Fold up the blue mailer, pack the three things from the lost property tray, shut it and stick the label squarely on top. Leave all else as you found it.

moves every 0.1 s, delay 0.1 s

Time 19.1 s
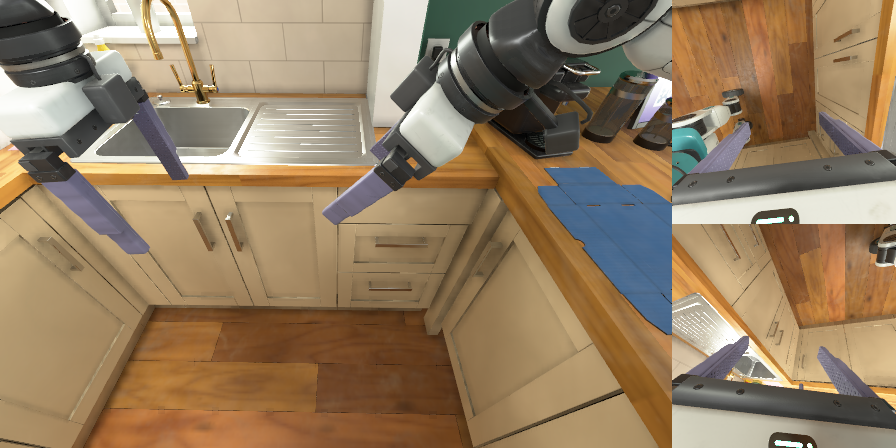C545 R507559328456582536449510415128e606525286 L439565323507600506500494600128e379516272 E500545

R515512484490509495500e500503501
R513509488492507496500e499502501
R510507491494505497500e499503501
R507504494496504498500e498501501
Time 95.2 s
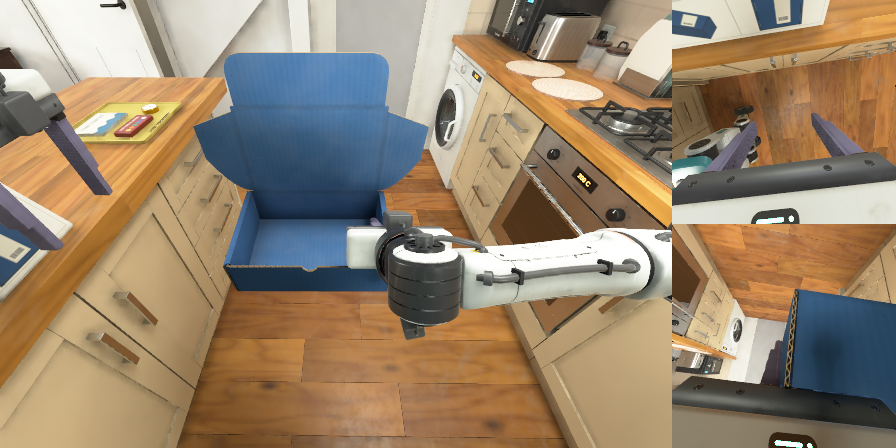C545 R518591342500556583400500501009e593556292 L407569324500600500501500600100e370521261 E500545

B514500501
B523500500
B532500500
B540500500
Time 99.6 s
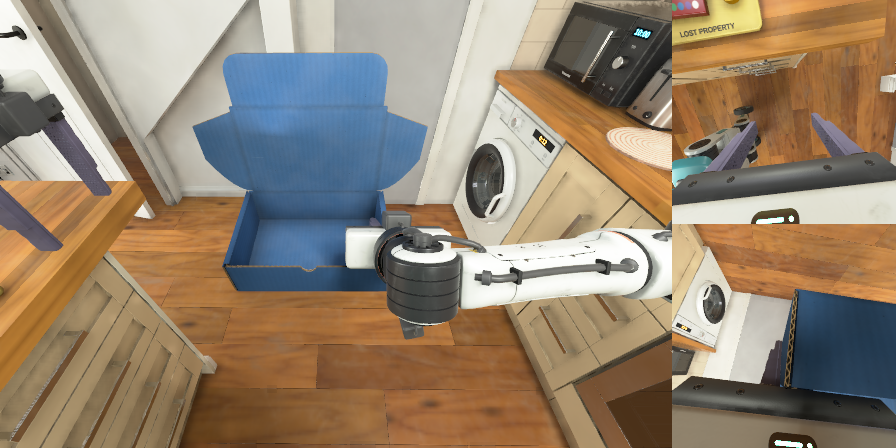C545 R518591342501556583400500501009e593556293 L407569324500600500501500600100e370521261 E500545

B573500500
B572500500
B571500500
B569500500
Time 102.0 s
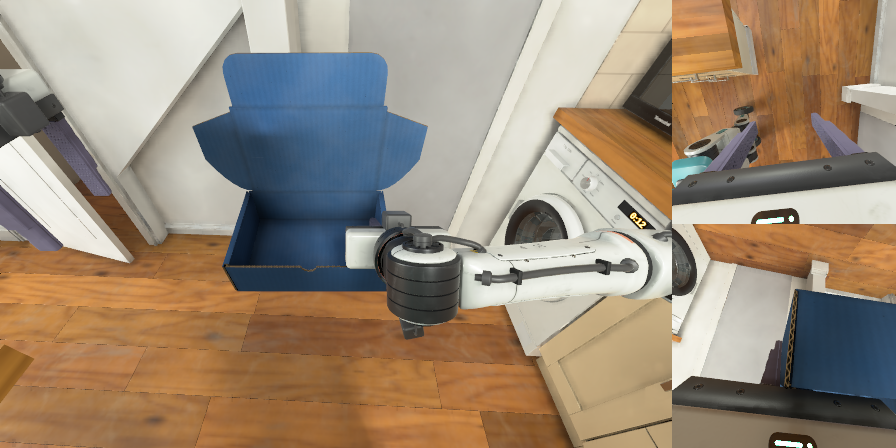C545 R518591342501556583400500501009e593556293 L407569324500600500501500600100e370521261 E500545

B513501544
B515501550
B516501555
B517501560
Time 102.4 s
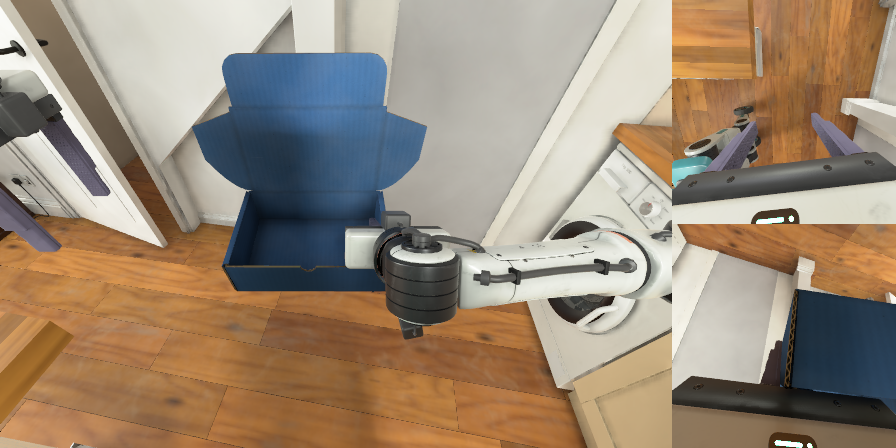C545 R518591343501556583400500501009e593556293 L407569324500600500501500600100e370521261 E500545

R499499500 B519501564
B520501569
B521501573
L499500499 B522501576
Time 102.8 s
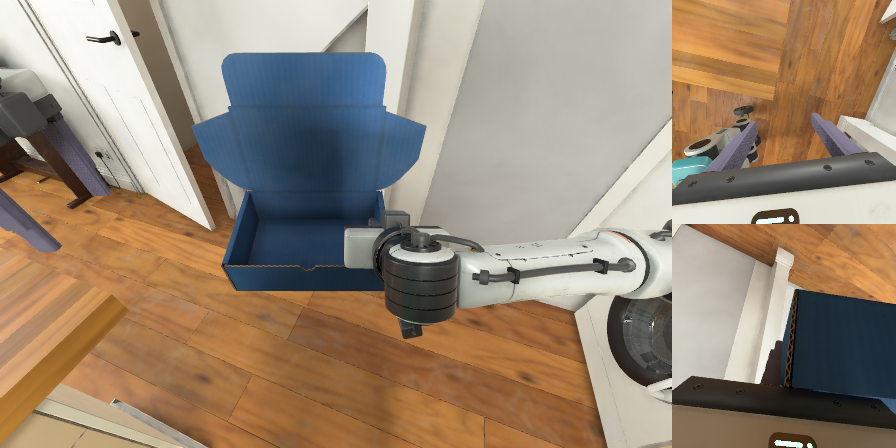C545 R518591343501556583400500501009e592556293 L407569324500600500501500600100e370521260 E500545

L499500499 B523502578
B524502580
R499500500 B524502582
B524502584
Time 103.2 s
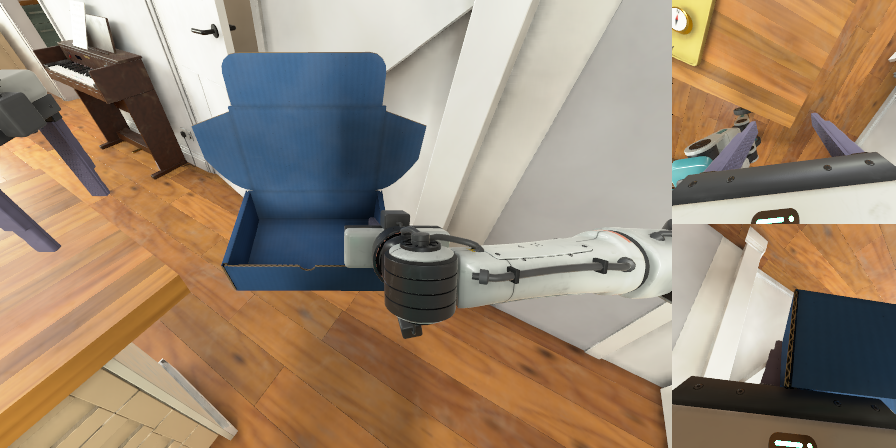C545 R518591343501556583400500501009e592556293 L406569323500600500501500600100e370521260 E500545

B525502584
B525502584
B524502584
B524502583
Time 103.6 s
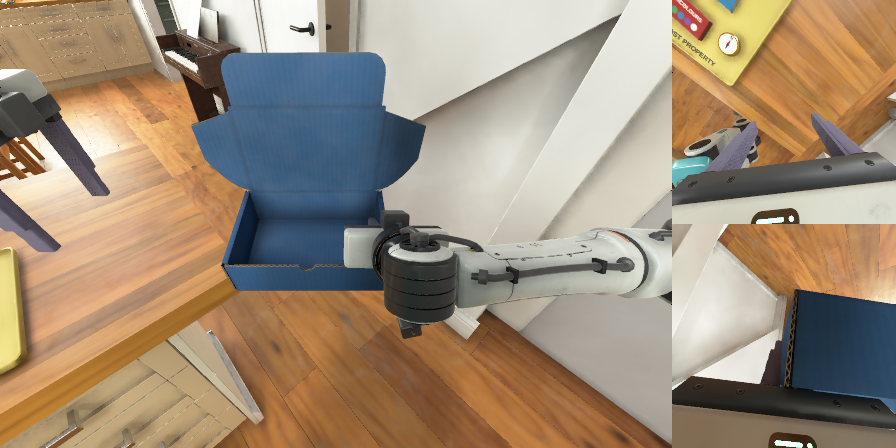C545 R518591343501556583400500501009e592556293 L406569323500600500501500600100e370521260 E500545

B524501581
B523501578
B522502575
B521502572
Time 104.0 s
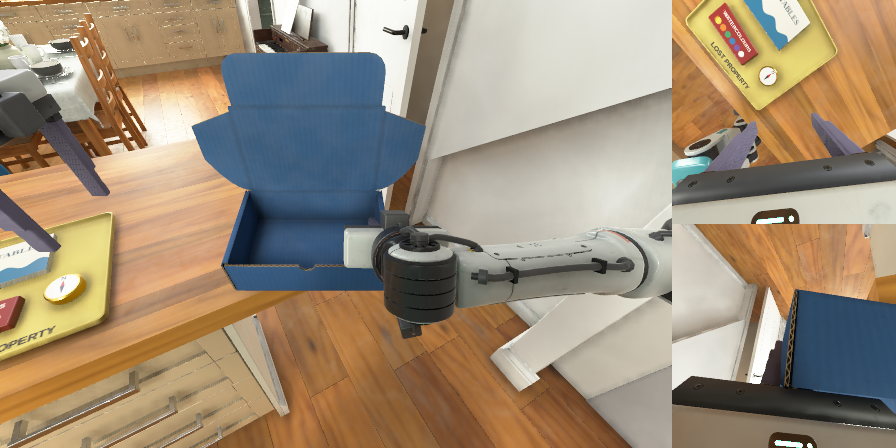C545 R518591343501556583400500501009e592556293 L406569323500600500501500600100e370521260 E500545

B520501569
B519501565
B518501560
L500500500 B516501555
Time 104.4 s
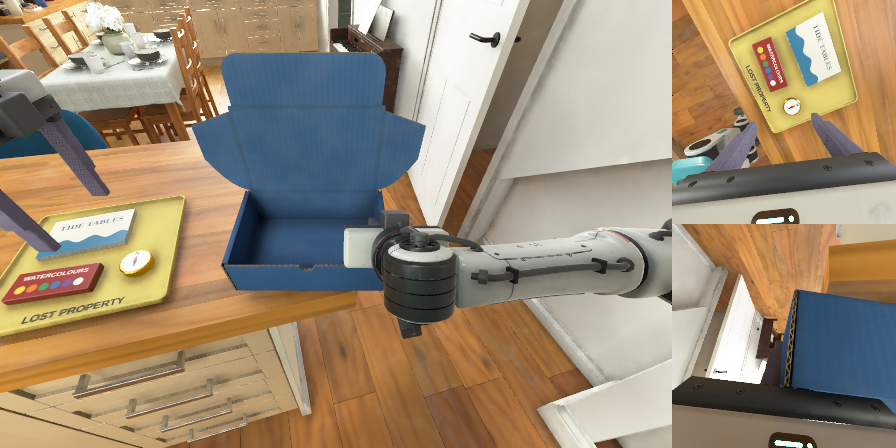C545 R518591343501556583400500501009e592556293 L406569323500600500501500600100e370521260 E500545

B514501550
R501500499 L501500500 B512500544
B511500537
B510500531
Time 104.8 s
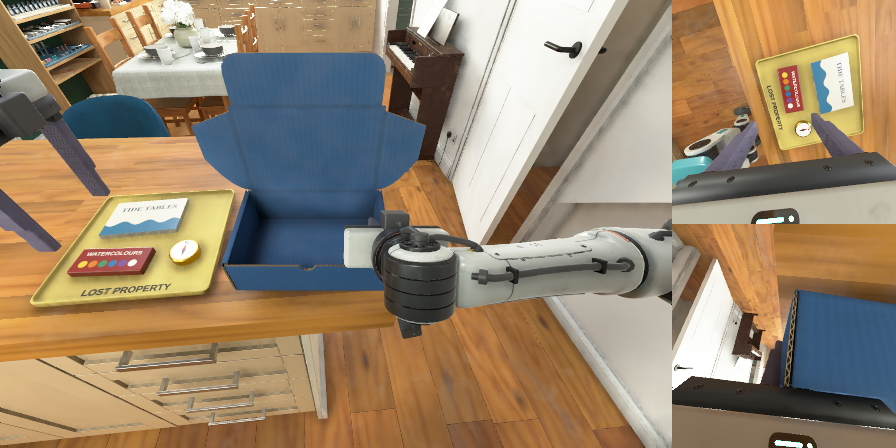C545 R518591343501556583400500501009e592556293 L407569324501600500501500600100e370521260 E500545

B508500525
R500499500 L500500500 B505500519
R501499499 B503500512
L501499500
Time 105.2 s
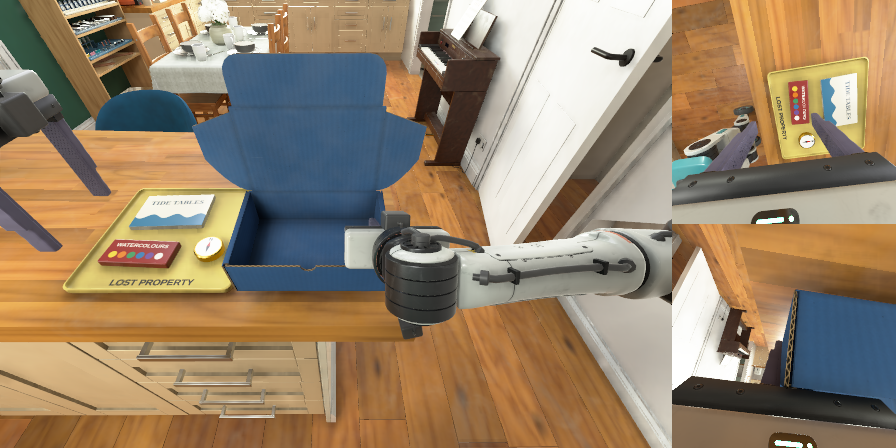C545 R518591342501556583400500501009e593557293 L407569324500600500501500600100e370521260 E500545

R501500500
hold
hold
hold
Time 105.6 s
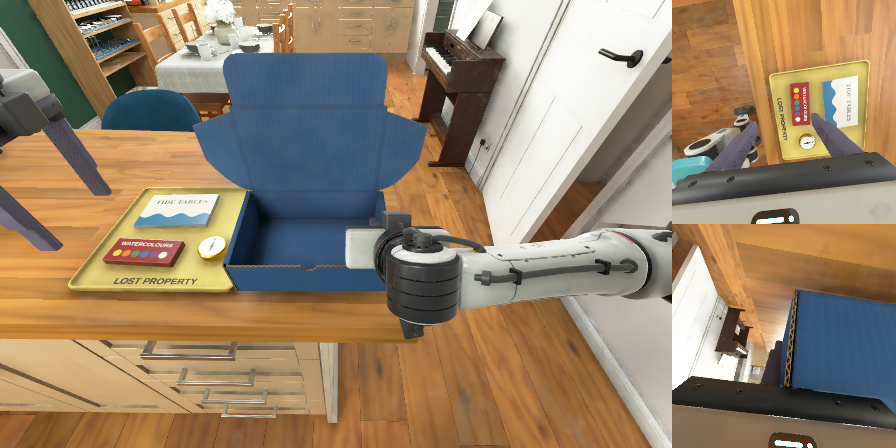C545 R518591342501556583400500501009e593556293 L407569324500600500501500600100e370521261 E500545

R508508500 L502507514500500500514
R517515500 L503513527
R521518501 L504516533
R519518500 L504516533500499500500
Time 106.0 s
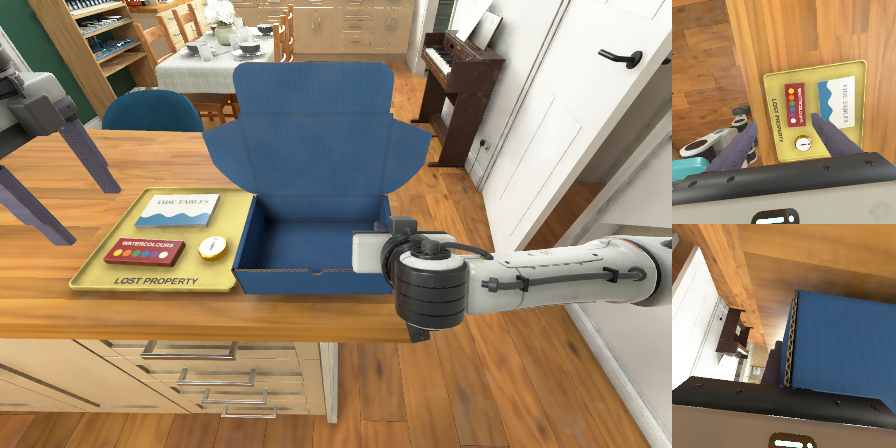C545 R522594343501556583400500501009e597558290 L408572330500600500501500600100e373521265 E500545

R511516499 L504516533
R503515500 L504516533
R500511500 L503516533e519499522
R499508500500500500521 L503516533501499501500e521501522
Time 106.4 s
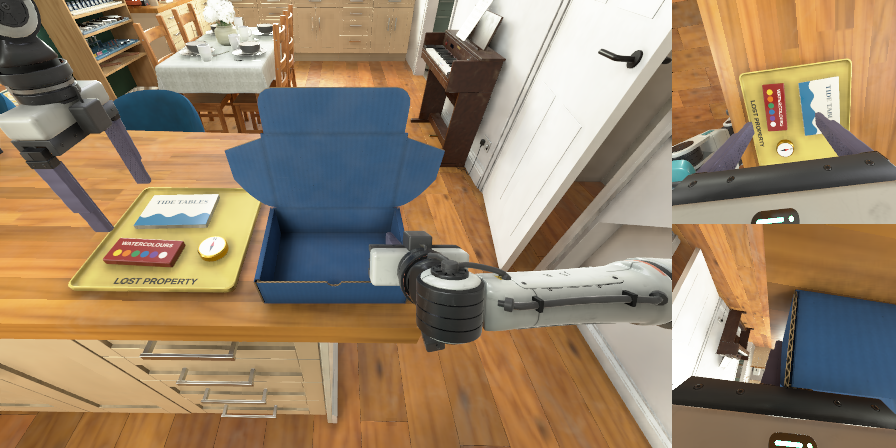C545 R527601343501556583400500501009e602561286 L409579344501600499500501600114e380522276 E500545

R500505498500500500500e498499502 L503515533e521504522
R500503497498500500500e499496502 L504516533
Re500500500 L503516533
R500498499500501500500 L503515531
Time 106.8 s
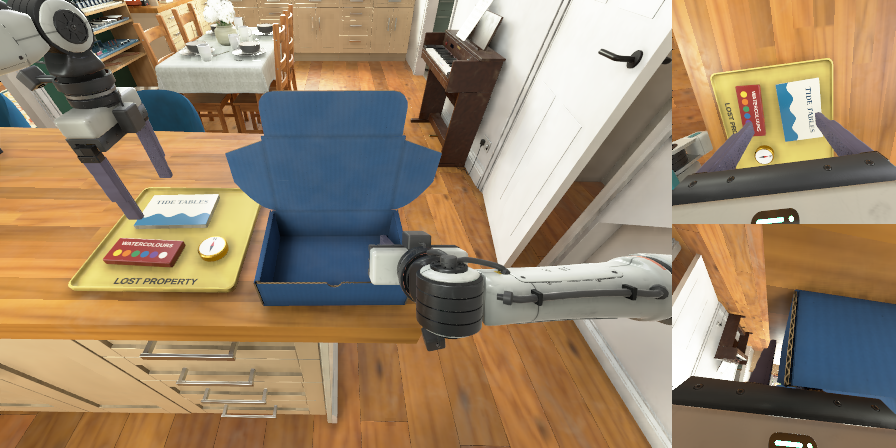C545 R527603342500560580400500500030e602559286 L411586358500600499499501600114e391523286 E500545

R501488500495501499500 L502509519501499500500
R500476500489500500500 L501503507
R500470499486500500500
R500469498485500500500
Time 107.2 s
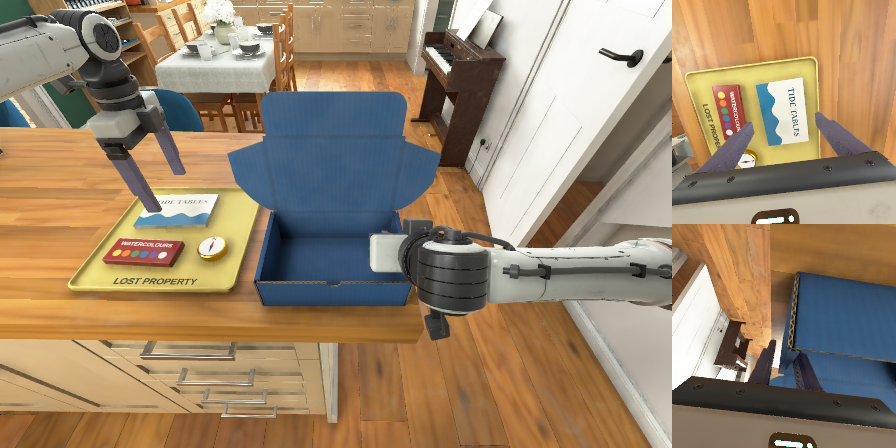C545 R527598342501566575400500501030e601555288 L412590366500600499498501600114e400526293 E500545

R499470498485500500500e495474509
R500472498486500500500
R499482499491500500500
hold
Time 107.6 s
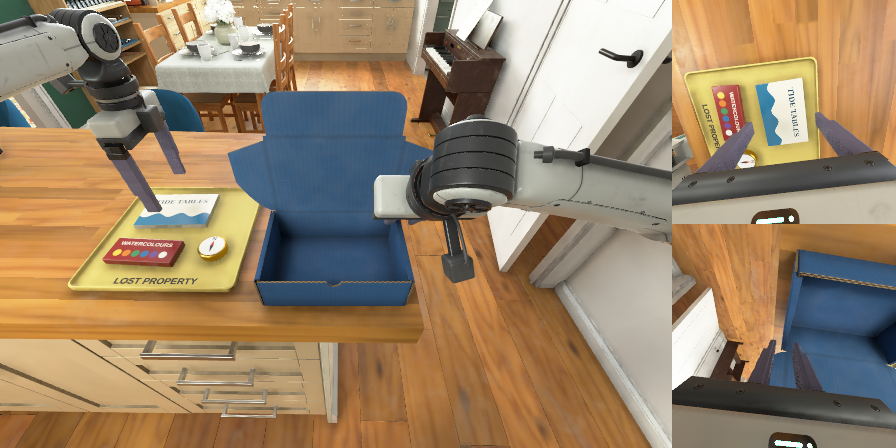C545 R527584341501581558400500501030e600545291 L412590366500600499498501600114e399526293 E500545

R500500500
R501500500500500500500
hold
hold
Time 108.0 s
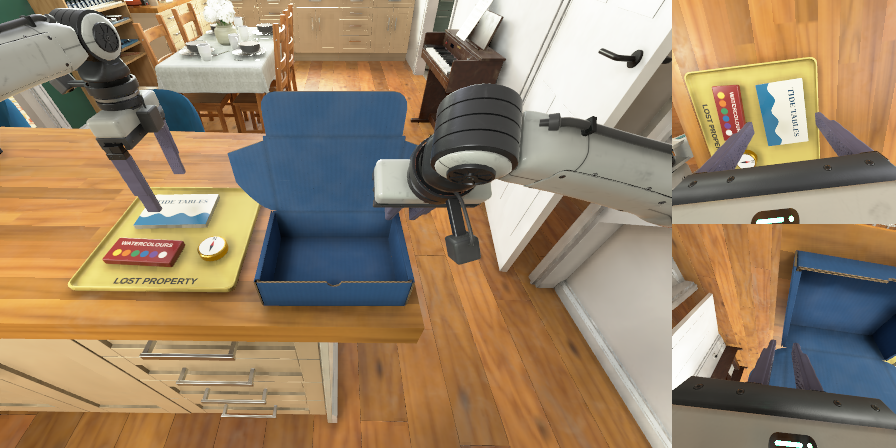C545 R527583341501583556400500501030e599544292 L412590366500600500498500600114e399526293 E500545

R506498497501493501500 L500517500
R512496493502486502500 L500533499
R515494492502483503500 L500533499
R515493493502482503520 L500523500501500500500
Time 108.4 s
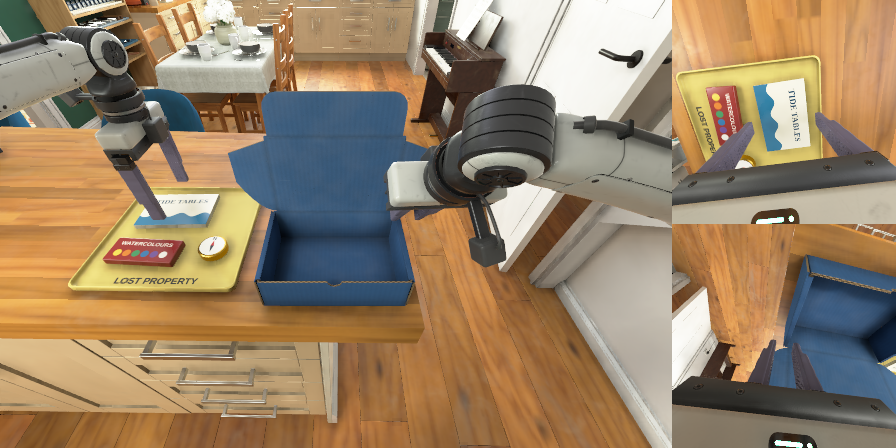C545 R530582339494582557400499491030e606544287 L412597366500600499498501600114e399529292 E500545

R514494495502483503500 L500514500
R512494497502483503500 L500509500500500500460
R510493499502483503500 L500504500500500500460
R509493500502483503500 L500501500500500500460
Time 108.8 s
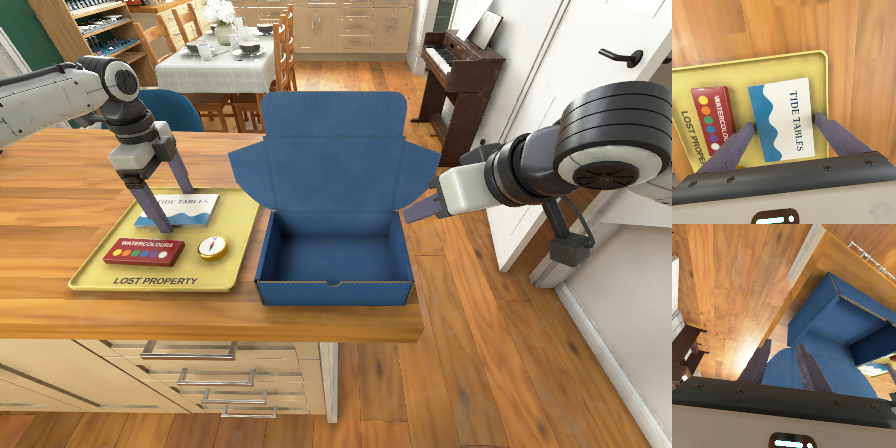C545 R536579337475580555406495465050e620544273 L412604366500600500498500600114e398533293 E500545

R509493500502483503500 L500496500
R509493501502483502500 L500490499500500500460
R510493502502483502500 L502472496500500500490e497484497
R510493502502483503500 L504456491500500500490e493475492
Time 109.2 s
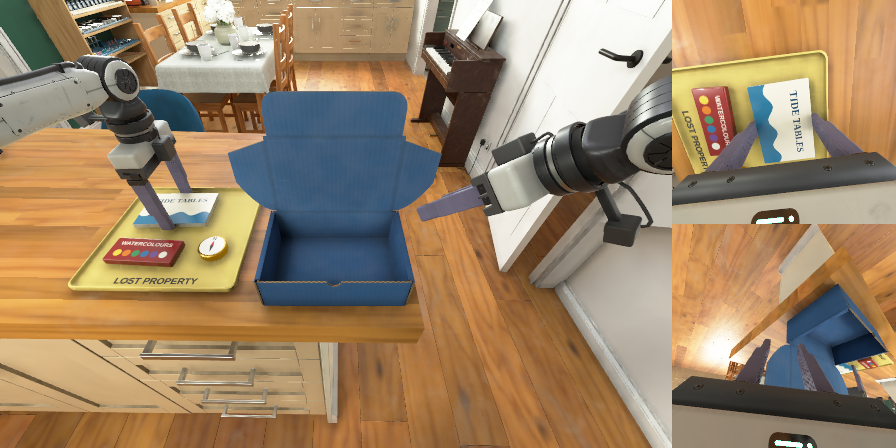C545 R539576337459577549419493442050e627544262 L412603366500600500498500600099e398532292 E500545

R510492501502483503500 L509456481500500500490
R508493502502483502500 L514466471
R506493504503483502500 L517475464
R505493504503483503500 L520480459
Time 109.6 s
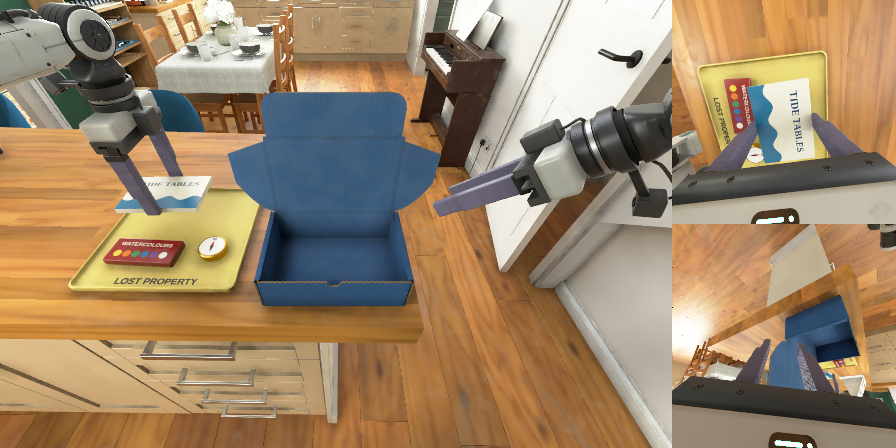C545 R544573338444574538437492423050e629544258 L415586358500600501498499600099e391523287 E500545

R505493505502483503500 L522486455499501500500
R504493507502483502500e493501514 L523492454e483495481
R502493509502483502500 L525498455499501499500e486495483
R501492510503483502500 L527500458499502499500
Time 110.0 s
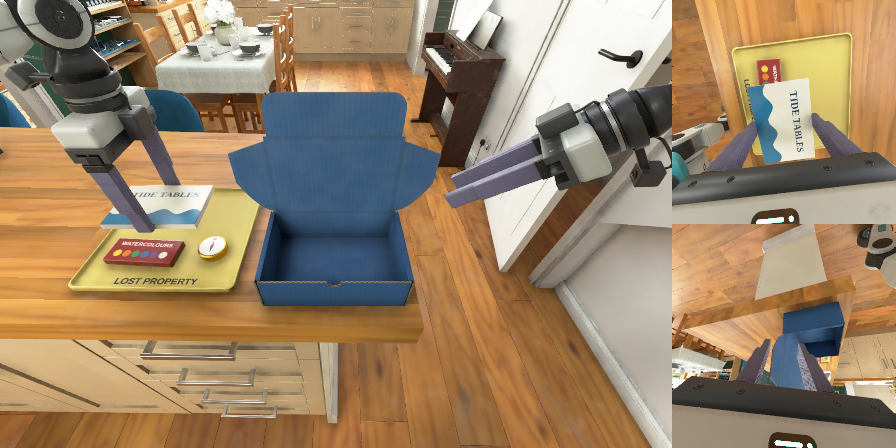C545 R546570340433570525459493409050e627545261 L425580340499600501499499600099e382520278 E500545

R500492511503483503500 L532501466
R499493511502484503500 L539502475
R499494511502484502500 L546503487
R500494511502485502500 L550502496
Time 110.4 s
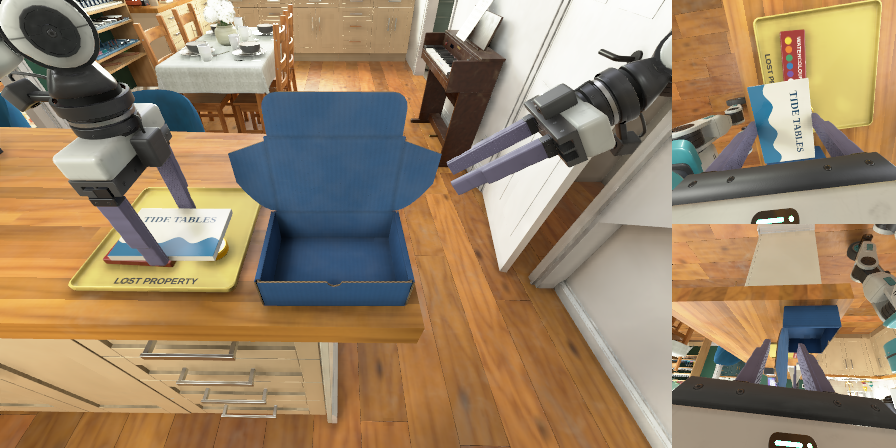C545 R546566345425566509484494401050e620546272 L438580325500600501501499600099e381519276 E500545

R500496507502490501500 L553502501e533491527
R500498502501497500500 L554502502e537490526
L553502502e539494525
L553502502e541497523
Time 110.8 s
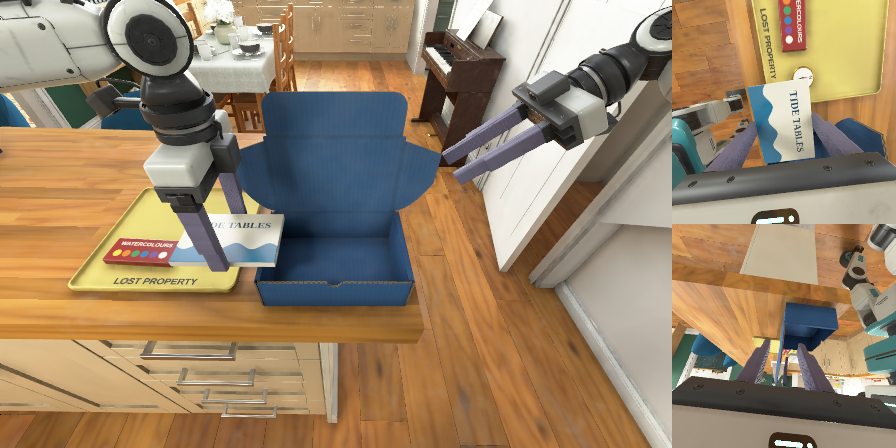C545 R546564348423564498499497400050e614545279 L461581324499600500501500600099e396516287 E500545

L553502503e543497520
L554503503e546498518
R500500500 L554502502e547499515
L549502502e544500511
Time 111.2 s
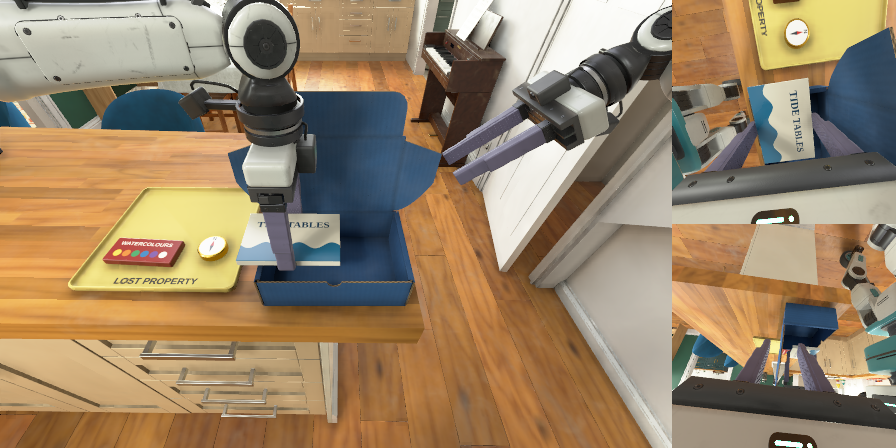C545 R546564348424564499499497400050e614545279 L484582325499600500501500600099e415514297 E500545

L530501501
L510500500
hold
hold
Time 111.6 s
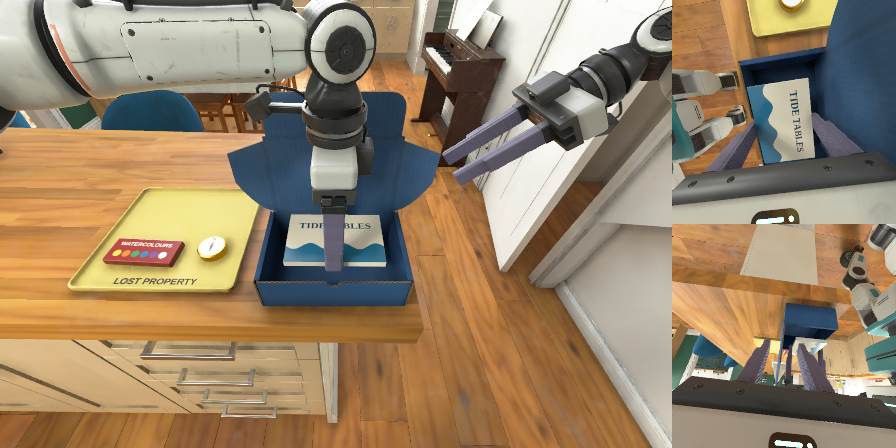C545 R546565348424564499499497400050e614545279 L498583325499600500501500600099e427514300 E500545

hold
hold
L499513506
L499526510
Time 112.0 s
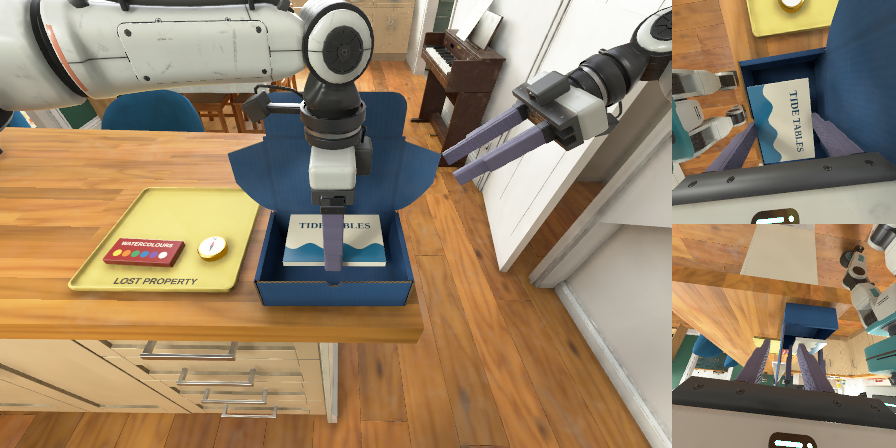C545 R546565348424564499499497400050e614545279 L498583325500600500501500600099e427514300 E500545

L500530508
L500528504
L500528501e502512503
L500529500e501510502
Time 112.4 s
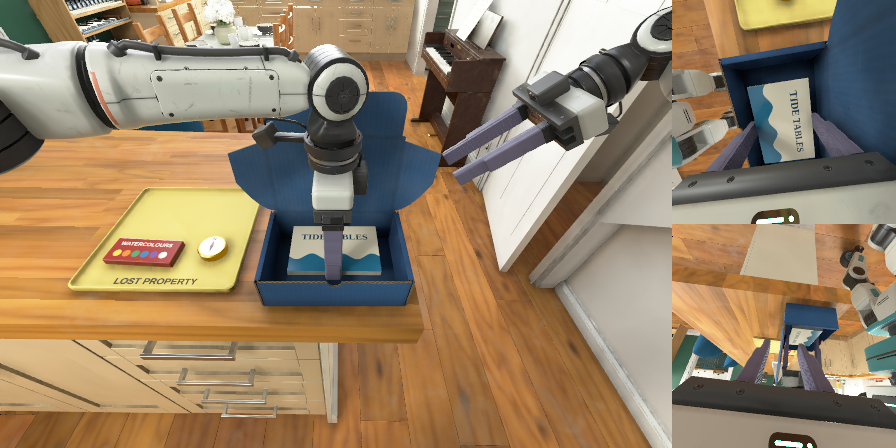C545 R546565348424564499499497400050e614545279 L498595328500600500501500600099e428521301 E500545

L500522500e501510502
L500513499e499508501
L500506500e501504501
L500504500500500500510e499502500
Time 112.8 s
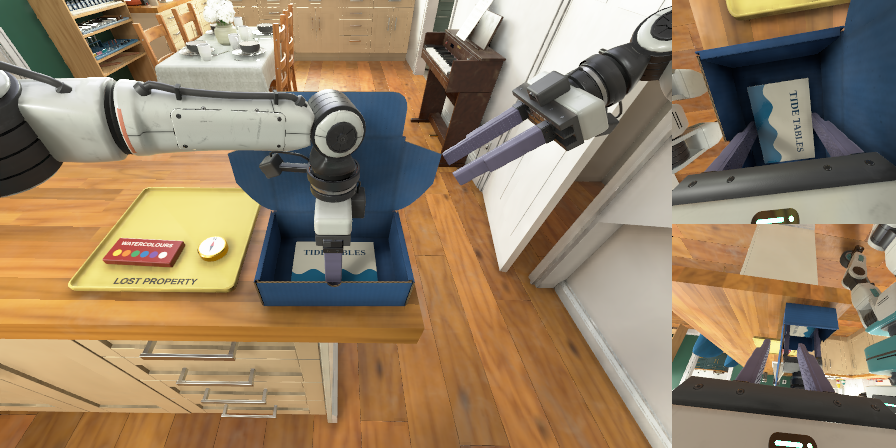C545 R546564348424564499499497400050e614545279 L498604328500600500501500600099e428525302 E500545

L500502500500500500509
hold
hold
hold
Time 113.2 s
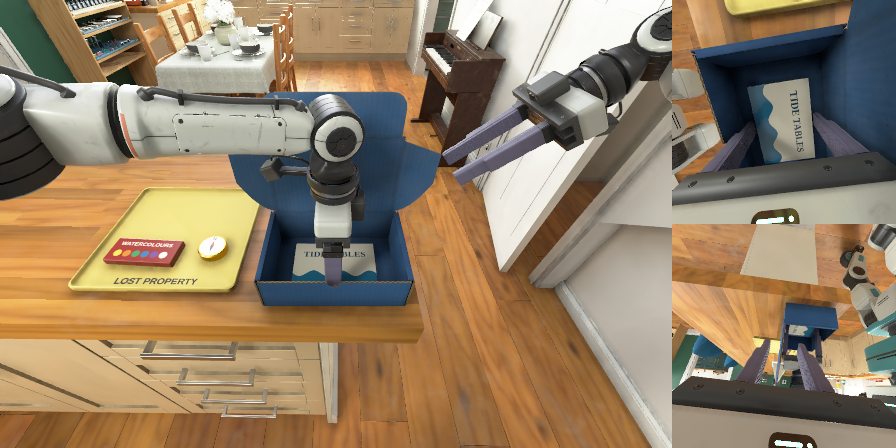C545 R546564348424564499499497400050e614545279 L498605328500600500501500600109e428526302 E500545

hold
hold
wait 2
L500477500
L500453499
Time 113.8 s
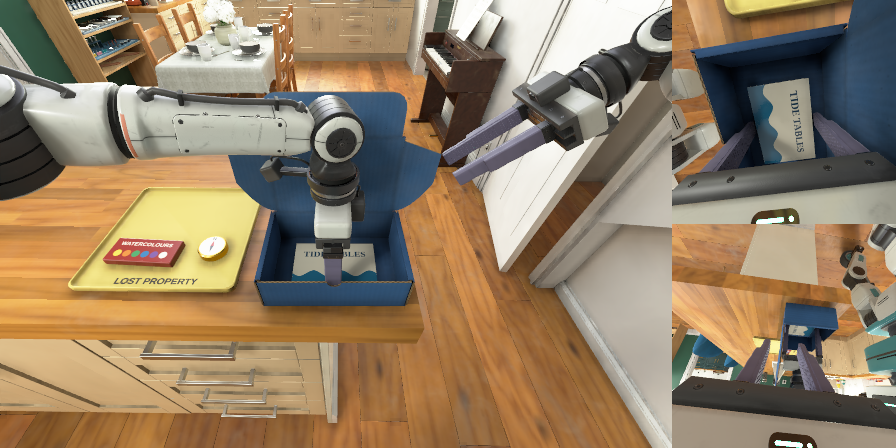C545 R546565348424564499499497400050e614545279 L498605328500600500501500600108e428526302 E500545

L498444496e496470493
L493449493
L479464493
L464481494499500500500
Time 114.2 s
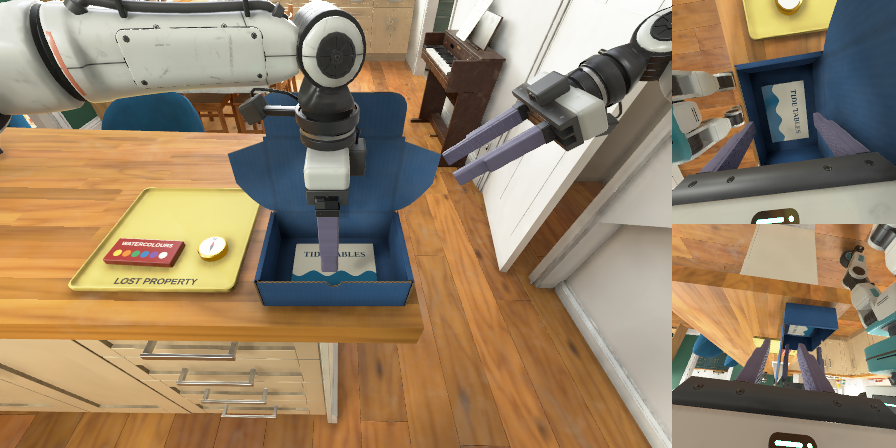C545 R546565348423564499499497400050e614545279 L495582327500600501501499600108e426515300 E500545

L453492496
L449498496e456500484
L447500496e456502481
L445500496e456504478
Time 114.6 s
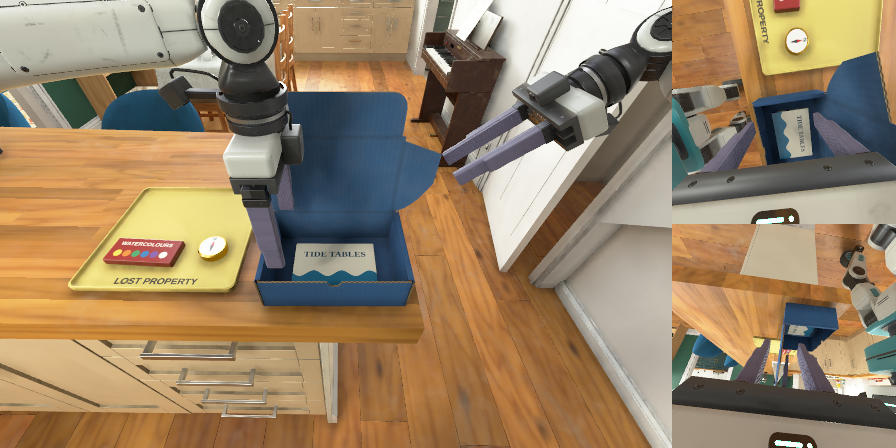C545 R546564348423564499499497400050e614545279 L475579324501600500501500600108e409514294 E500545

L444500497e458505475
L444501498e461506473
L446503500
L447505502500500501472
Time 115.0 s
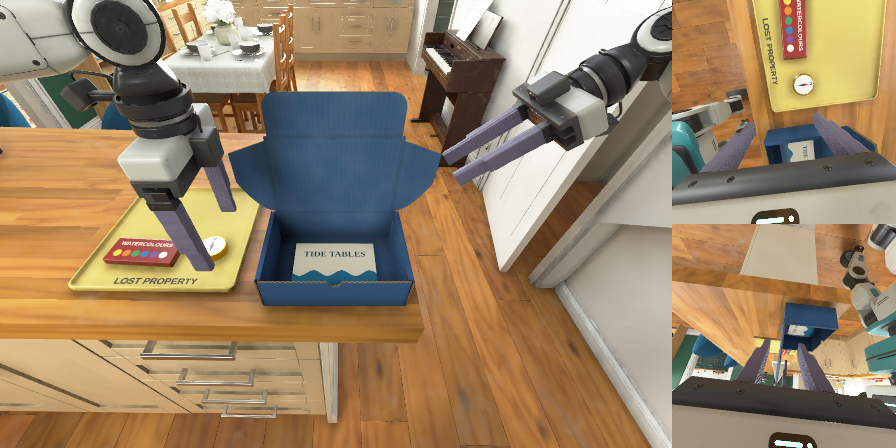C545 R546564348423564499499497400050e614545279 L451579324501600500501500600108e390516283 E500545

L447508506500501501500
L448510511499502501500
L450513516499502501500
L451516519500503501500e489507487
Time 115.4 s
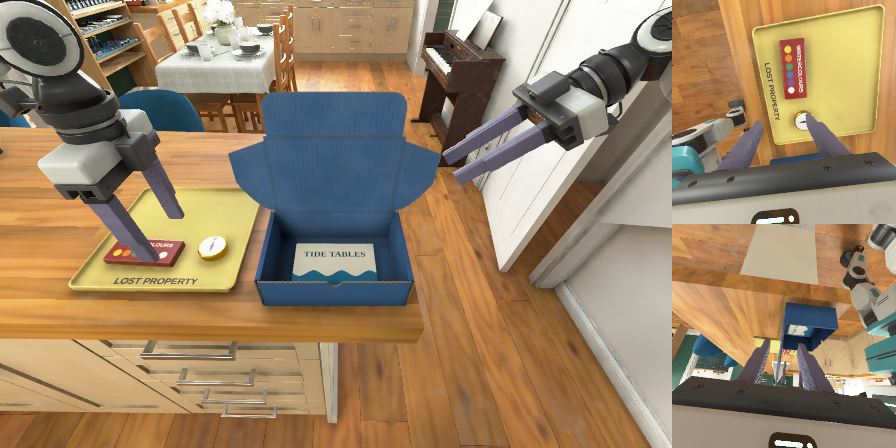C545 R546564348423564499499497400050e614545279 L428582327501600500503500600080e378522273 E500545

L452518521501503501500
L455516520501503501500
L472511513
hold
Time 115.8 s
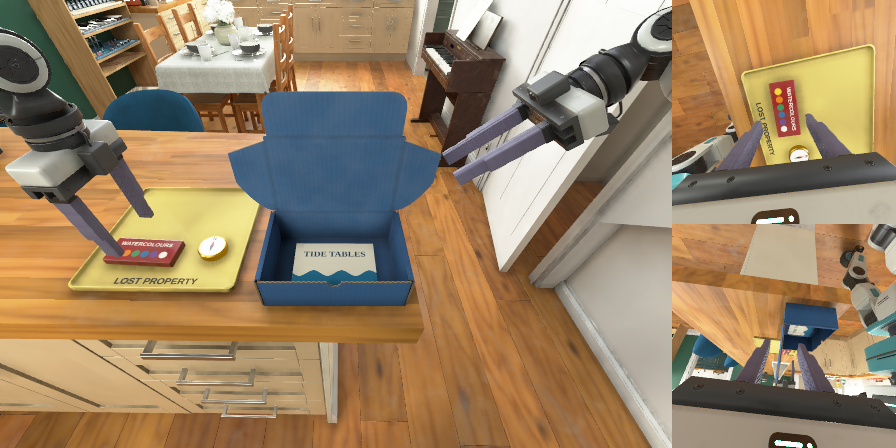C545 R546564348424564499499497400050e614545279 L408590335500600500507500600080e374526269 E500545

hold
L501499500
L500502500
L497517502
